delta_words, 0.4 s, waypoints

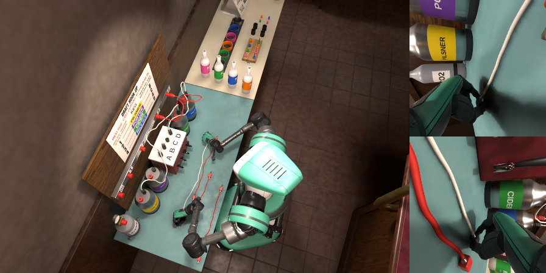R -37 1842 913, 22 71 67, -95 0 31, 5, tips 17 32 124, 16 60 125, 6 44 67, -9 40 59, -21 40 53. L -246 1842 291, -21 72 -67, 95 0 -31, 5, tips 15 -32 124, 16 -60 125, 6 -44 66, -9 -40 59, -21 -40 53. Base. Camera 1857, -4 89 45, 100 4 0

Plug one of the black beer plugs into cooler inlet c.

R right 3 up 33 near 9 tipnear 1 cw 4 tipleft 4 close 5t506537482i507466482m500501496r499501498l500501498 L right 7 up 29 away 5 tipaway 4 ccw 1 close 5t505465483i507534482m500499497r499499498l500498498 B500500500
